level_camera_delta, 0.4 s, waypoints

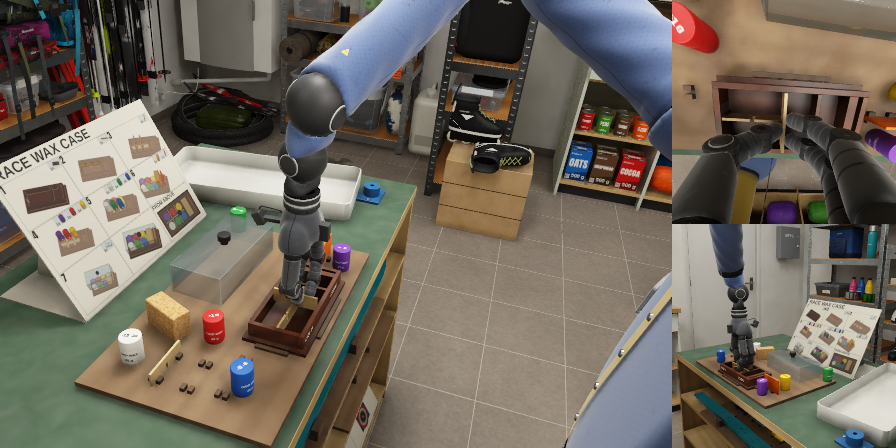R -28 619 814, 1 100 4, 31 -4 95, 2, tips 0 -13 176, 15 11 178, -15 11 178. Camera 687, 3 51 86, 100 -6 0

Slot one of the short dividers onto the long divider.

R500498500500500500514t500491501i500507499m500507499
